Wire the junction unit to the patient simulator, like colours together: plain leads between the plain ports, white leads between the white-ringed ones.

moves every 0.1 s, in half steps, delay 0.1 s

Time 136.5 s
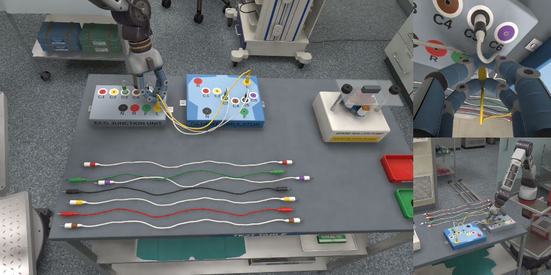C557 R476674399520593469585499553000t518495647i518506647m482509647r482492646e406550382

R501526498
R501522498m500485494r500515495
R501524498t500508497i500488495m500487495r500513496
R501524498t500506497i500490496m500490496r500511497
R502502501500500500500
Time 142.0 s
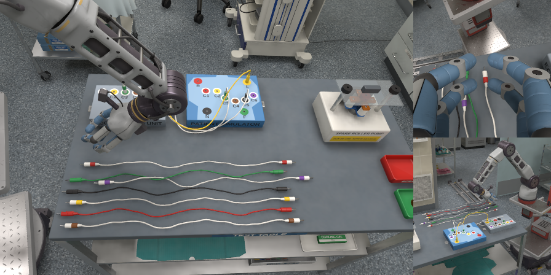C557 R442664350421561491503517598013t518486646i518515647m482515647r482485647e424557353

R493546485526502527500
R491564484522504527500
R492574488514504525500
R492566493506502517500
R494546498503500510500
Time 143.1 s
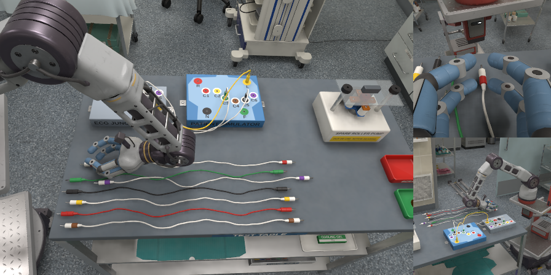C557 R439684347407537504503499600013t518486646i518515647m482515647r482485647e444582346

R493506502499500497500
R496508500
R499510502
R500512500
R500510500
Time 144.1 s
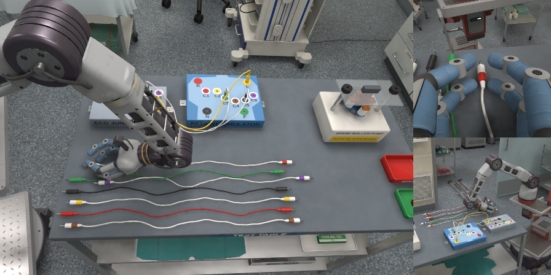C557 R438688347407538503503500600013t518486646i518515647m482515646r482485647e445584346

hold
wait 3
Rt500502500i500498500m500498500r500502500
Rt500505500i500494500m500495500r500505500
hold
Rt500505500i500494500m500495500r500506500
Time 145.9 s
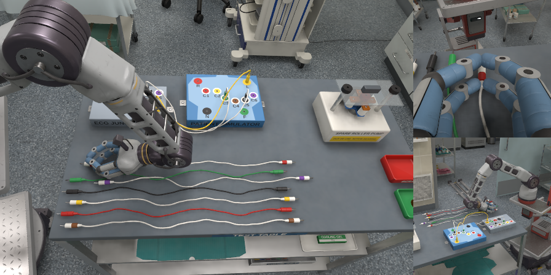C557 R438688347408538503503500600000t518494646i518505646m482508646r482491647e445584346

R504482501500500496500
R508462503499500491500
R507442509491500484500
R507434515480498480500
R501440520472498479500
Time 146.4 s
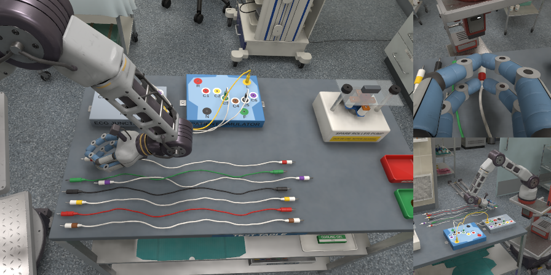C557 R439678348412547501504505600000t518494646i518505646m482508647r482491647e440575347

R499456519470500478500
R497464520470502478500
R497466520470504478500
R495468524470504478500
R493468525470504476500
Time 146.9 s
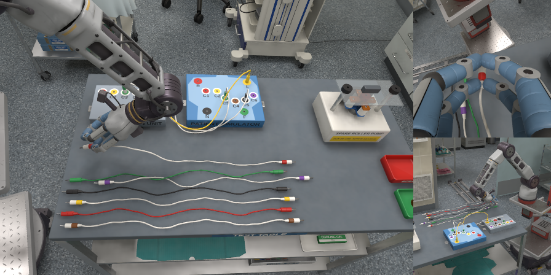C557 R439667354423563486509531595000t518494646i518505646m482508647r482491647e426559355

R492470527473504475500
R490470528474504473500
R489472530476504472500
R486472533477506470500
R487476536479506471500
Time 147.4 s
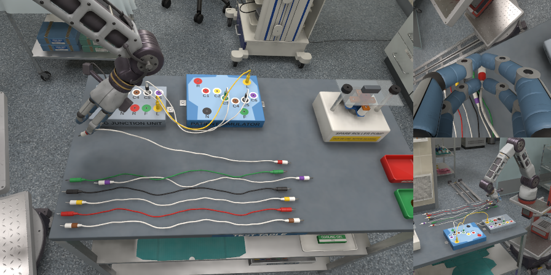C557 R437659361440575472523549584000t518494646i518505646m482508647r482491647e410547361

R487478536481506470500
R486480538482506468500
R487480540485508467500
R488482543487508465500
R488484543489510466500
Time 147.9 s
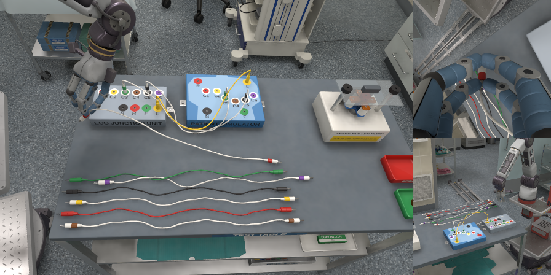C557 R435654370461584462542553574000t518494646i518505646m482508647r482491647e394539366

R490486545492510465500
R491488548494510464500
R491490548498512465500
R493494548502514467500
R494494551504516465500
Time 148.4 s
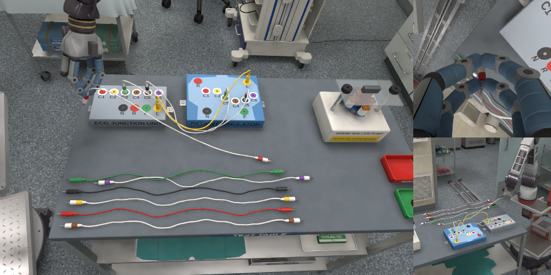C557 R432651384489591460567537564000t518494646i518505646m482508647r482491647e380534367

R495496554506516466500
R495498554508516467500
R497500554510518467500
R496504556513520471500
R497514559514520473500
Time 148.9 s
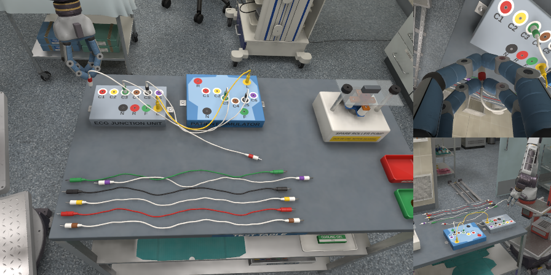C557 R432650400512593467584508554000t518494646i518505646m482508647r482491647e372532367

R496538563509516482500
R496558563501510492500
R499562542496504500500
R499550519494500504500
R499528504
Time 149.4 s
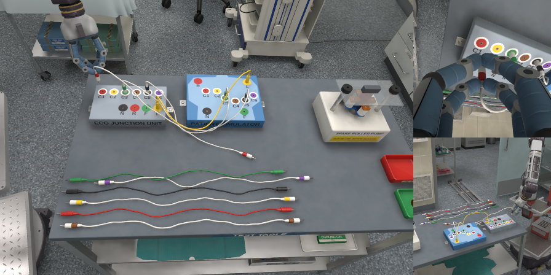C557 R431662414518593467589499545000t518494646i518505646m482508647r482491647e377537380

hold
hold
hold
R500500500
R502504501499500502500
R501510503
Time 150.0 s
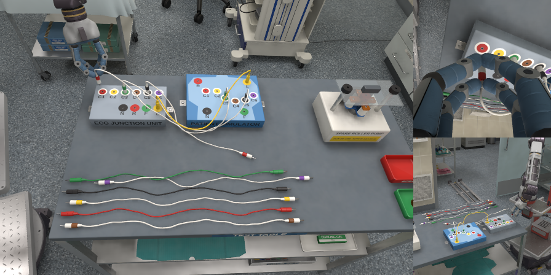C557 R431664414517593467589500545000t518494646i518505646m482508647r482491647e379538383

R501512503
R501510503
R499510502
R499510502
R500510500
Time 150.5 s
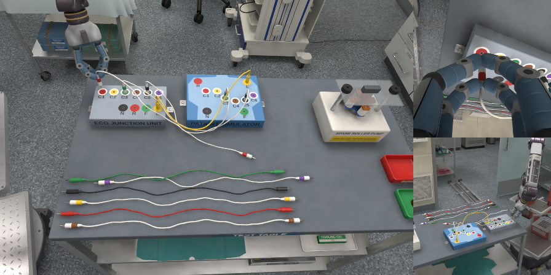C557 R431667415517593467589500545000t518494646i518505646m482508647r482491647e381540385

R500510500
R500510500
R500512500
R500512500
R500510500
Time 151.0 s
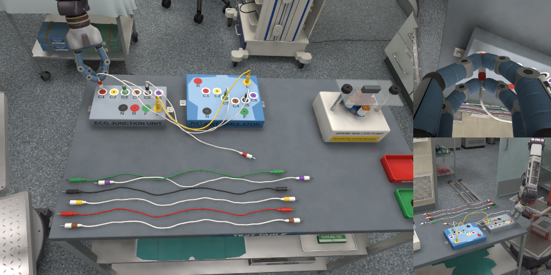C557 R431670415517593467589500545000t518494646i518505646m482508647r482491647e382541386

R501508498
R500506500
R500504500
R500504500
R500504500
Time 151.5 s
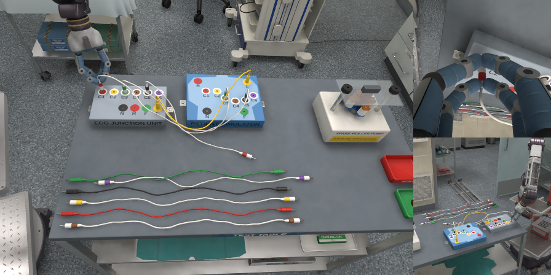C557 R431672415517593466589500545000t518494646i518505646m482508647r482491647e383541387

R500504500
R500504500
R500506500
R500506500
R500506500
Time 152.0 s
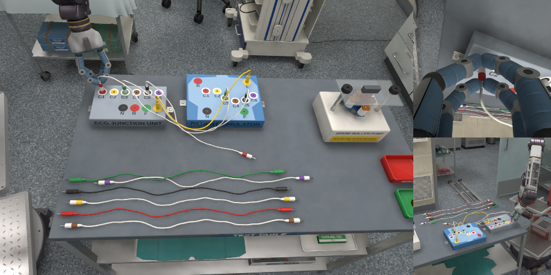C557 R431673415517593466589500545000t518494646i518505646m482508647r482491647e383542388

hold
hold
hold
R500504500
R500508500
R500512500
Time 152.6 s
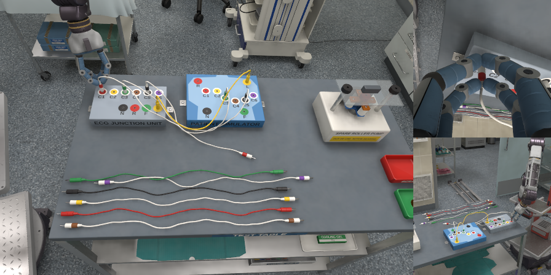C557 R431674415517593466589500545000t518494646i518505646m482508647r482491647e384542388

R501512498
R501514498
R500516500t500505498i500492496m500491496r500510496
R500514500
R501516498
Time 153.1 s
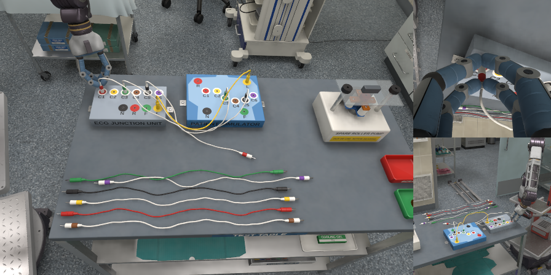C557 R431676415517593466589501545000t518494646i518505646m482508646r482491646e384543390

R501518498
R500520500
R500522500
hold
R502500501500500500500
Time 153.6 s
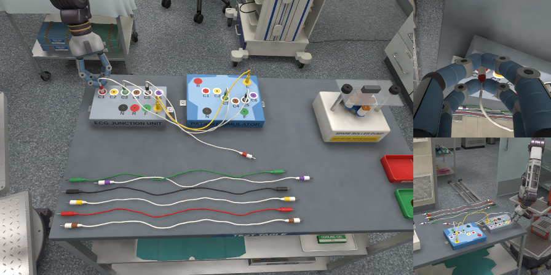C557 R431676415517592465589500545000t518494646i518505646m482508645r482491645e385544391

R502500501502500501500
hold
R501504498
hold
hold
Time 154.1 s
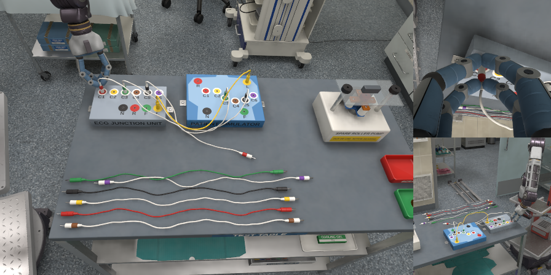C557 R431676415517592465589500545000t518494646i518505646m482507646r482491646e384543390

R500500500500500500500
hold
hold
hold
R500500500
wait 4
Rt500504498i500494497m500493497r500509497
Rt500499500i500500499m500499499r500502499
Rt500493500i500507500m500505500r500496499
Rt500492500i500508500m500506500r500495499
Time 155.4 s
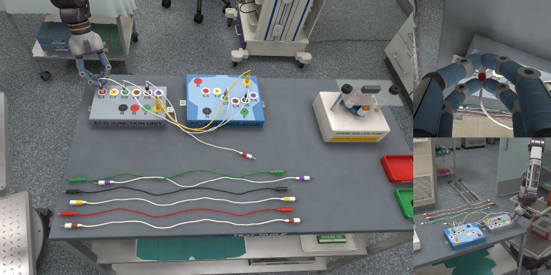C557 R430676415517592465589500545000t518493646i518506646m482508646r482491647e384543390

Ri500507501m500506501r500495500
hold
R498484506505498498500m500501500
R495458513513496494500
R496440516520500492500
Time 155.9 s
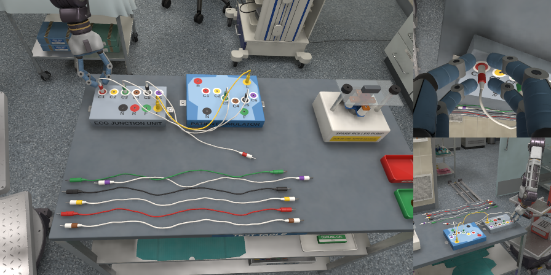C557 R430675415518593467589499546013t518485646i518514647m482515647r482485646e383542389

R503436514527508491500
R512442509529514491500
R518452503529518491500
R527462497528522493500
R531468490527524495500
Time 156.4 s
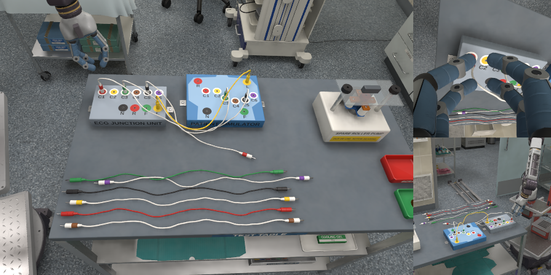C557 R432659419524596488592482536013t518485646i518514647m482514646r482485646e373534373

R538476484525526495500
R541482481523526496500
R542486479523526496500
R544490478523528496500
R545492476521528495500
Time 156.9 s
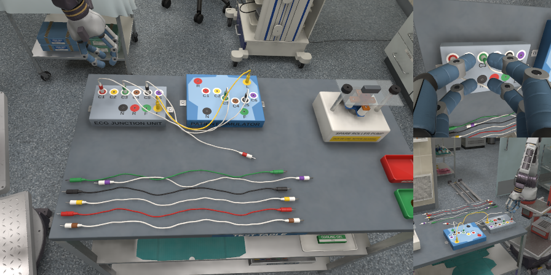C557 R443653415527596505596473507013t518485646i518514647m482514646r482485646e371531364

R548496475521528495500
R546496474521530495500
R548498473519530494500
R549498471520528492500
R549498471520528492500
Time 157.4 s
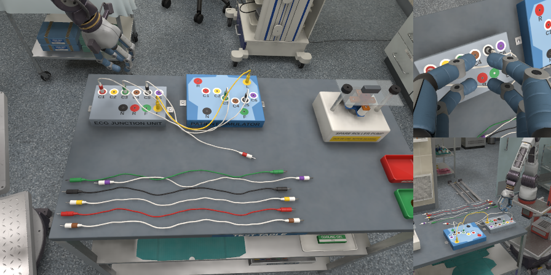C557 R456651409534593516592471475013t518485646i518514647m482514646r482485646e373531361

R549498471518530492500
R552500470518530492500
R552502468518530492500
R553502466517530489500
R553502466517530489500
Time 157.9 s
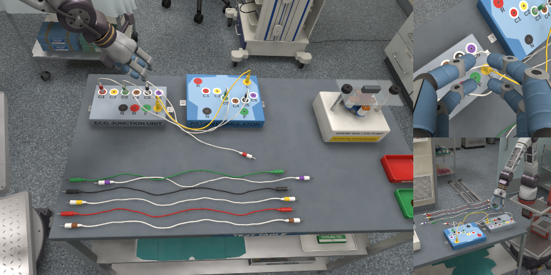C557 R470651401545587521579472445013t518485646i518514647m482514646r482485646e378532359

R553504466517530489500
R556504465517530489500
R557504466518530487500
R558506464518530487500
R561506463516530487500
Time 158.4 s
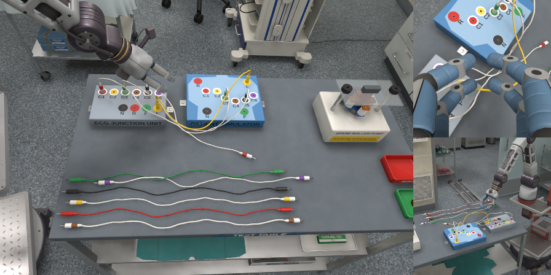C557 R486651392559578520557477421013t518485646i518514647m482514646r482485646e386534358

R560504465516532485500
R560506465514532484500
R559508467514530484500
R562512465513530483500
R564514466513532483500
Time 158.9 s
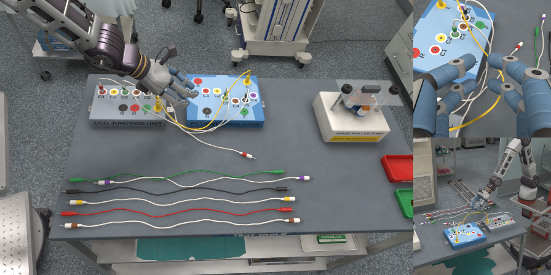C557 R503652382574567512529484406013t518485646i518514647m482514646r482485646e397539359

R563516468511532481500
R563520468510532480500
R564524466509532482500
R563530468509532482500
R561536467507532481500
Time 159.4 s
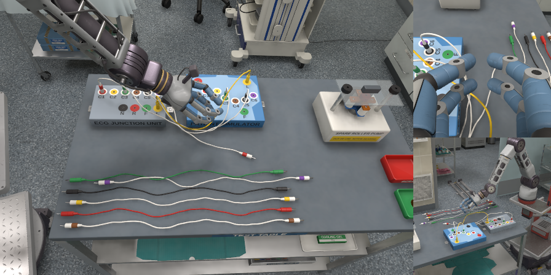C557 R521657372585553494498493400013t518485646i518514647m482514646r482485646e412548362

R558546470505532481500
R555554473503532480500
R551568476502528484500
R546584479499522491500
R534580483499514497500
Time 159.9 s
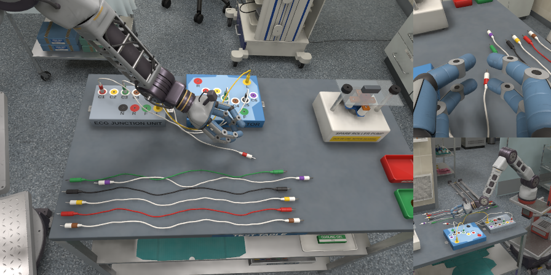C557 R537670364587539471468501405013t518485646i518514647m482514646r482485646e431567368

R520564492
R508536496500502500500
R503516499
hold
hold
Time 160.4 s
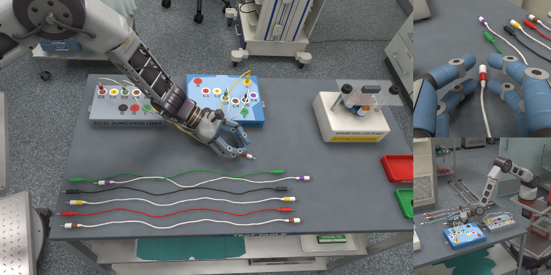C557 R542685361586538465462501408013t518485646i518514647m482514646r482485646e440580371

hold
R503498499
R505496498497500501500
R508496496
R506500496498498499500
R503506499
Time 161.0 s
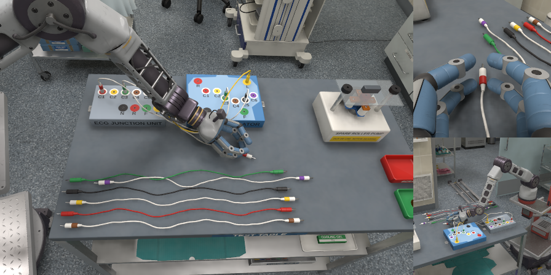C557 R543684361586538465462500407013t518485646i518514647m482514646r482485646e440580370

R500510500500500500500
R500512500
R500512500
R500512500
R500510500
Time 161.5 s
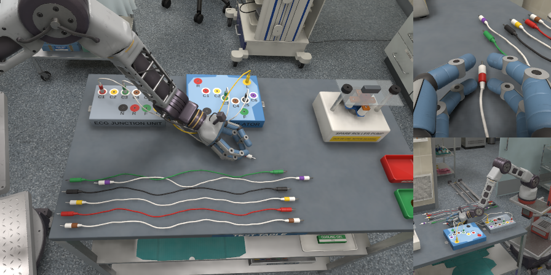C557 R544687360586538465462500407013t518485646i518514647m482514646r482485646e441582370

R500500500
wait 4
Rr500501500
Ri500499500r500500501
Rt500503500i500496500m500497500r500503500
R500502500t500504500i500495500m500496500r500505500
Rt500504500i500494500m500495500r500506500
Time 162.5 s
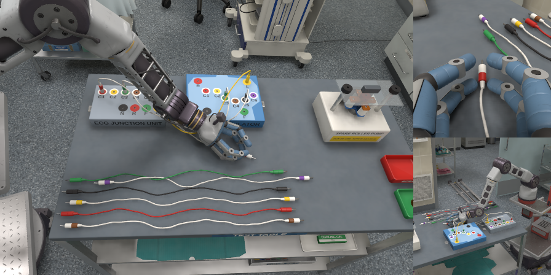C557 R544687360586538465463500407011t518486646i518513647m482514646r482486647e441582370

Rt500504500i500494500m500495500r500506500
Rt500504500i500494499m500495500r500506499
Rt500504500m500499500r500502499
Rt500504500i500498500m500500499
Rt500501499i500497499m500496498r500506498
